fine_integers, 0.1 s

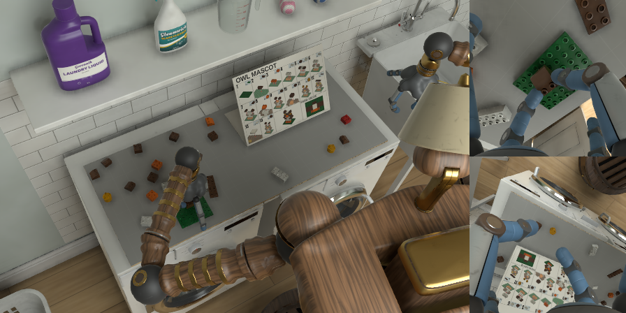R 531 -319 384, 0 0 -100, 0 100 0, 44, tips 0 -32 179, 146 0 158, 0 32 179, -146 0 158. L 512 448 58, 0 0 -100, 23 -97 0, 25, tips 0 21 178, 115 0 177, 0 -24 178, -115 0 177. Base. Camera -360 587 1674, 53 -18 -83, -25 -97 5
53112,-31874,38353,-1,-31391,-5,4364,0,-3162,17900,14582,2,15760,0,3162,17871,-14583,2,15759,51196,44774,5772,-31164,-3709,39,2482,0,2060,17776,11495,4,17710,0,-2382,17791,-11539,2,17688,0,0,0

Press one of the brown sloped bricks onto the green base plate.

53085,-31870,38389,-2,-31394,-6,4346,0,-3157,17902,14646,2,15704,0,3120,17827,-14646,2,15704,51149,44771,5790,-31167,-3681,31,1021,0,46,16567,11507,4,17701,0,1000,15596,-11502,1,17705,-10,16,-2
